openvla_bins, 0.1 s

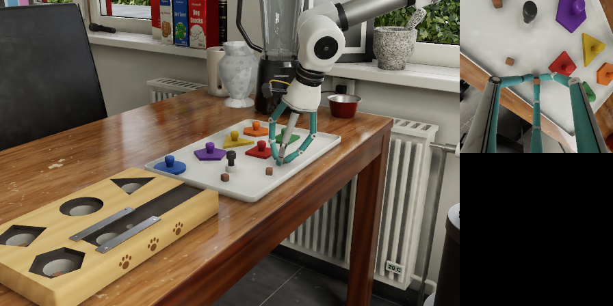R 117 12 1132, -22 80 55, 32 -48 82, 14, tips 0 -13 199, 11 7 200, -11 8 199. Base. Camera 430, 0 -94 -35

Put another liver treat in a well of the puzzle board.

128 124 126 128 128 128 1 128 128 128 128 128 128 128 128 128 128 128 128
